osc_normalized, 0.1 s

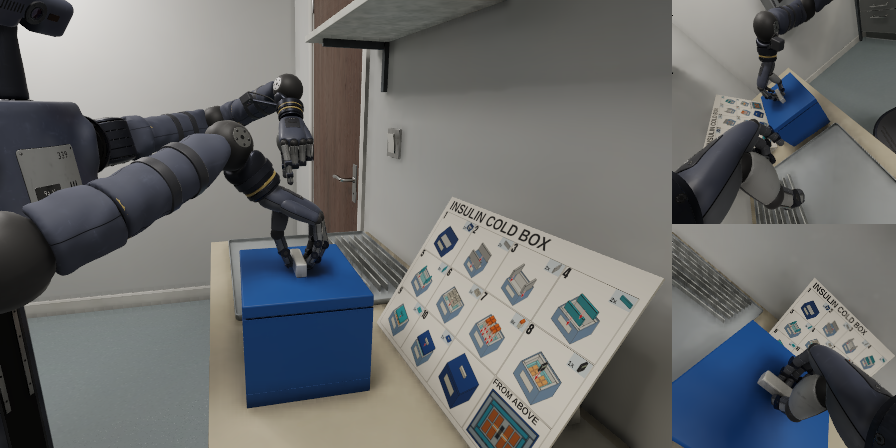R 578 -23 185, 2 2 -100, 90 44 2, 14, tips 15 30 124, 21 59 125, 4 58 125, -12 57 122, -27 55 109. L 489 261 279, 0 0 -100, -35 94 0, 48, tips 15 -3 124, 15 -90 126, 6 -43 74, -10 -40 66, -21 -39 59. Base. Camera 723 -671 435, -12 95 -27, 99 13 2

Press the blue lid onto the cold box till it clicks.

[0.006, 0.002, -0.019, 0.000, 0.000, 0.000, 1.00, 0.000, 0.000, 0.000, 0.000, 0.000, 0.000, 0.000, 0.000, 0.000, 0.000, 0.000, 0.000, 0.000, 0.000, 0.000, 0.000, 0.000, 0.000, 0.000, 0.000, 0.000, -0.01, 0.000, 0.000, 0.000, 0.000, 0.000, 0.000, 0.000, 0.000, 0.000, 0.000, 0.000, 0.000, 0.000, 0.000, 0.000, 0.000, 0.000, 0.000]
